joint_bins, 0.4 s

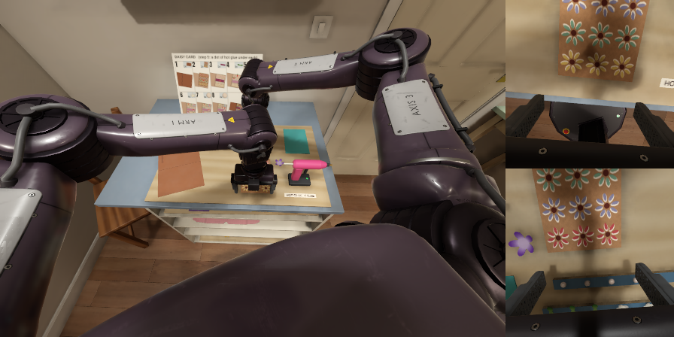R joints 105 34 -120 82 -70 15 -18, 554 -221 84, 0 0 -100, 40 91 0, 110. L joints 99 -12 -104 85 -74 10 164, 370 -138 84, 0 0 -100, -41 -91 0, 110. Torso joints 699. Base. Head -23 55. Camera 123 -30 599, 53 -22 -82, -38 -92 0

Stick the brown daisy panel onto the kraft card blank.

128 125 128 126 127 128 129 255 128 130 128 129 128 128 127 255 128 141 167 106 128 128
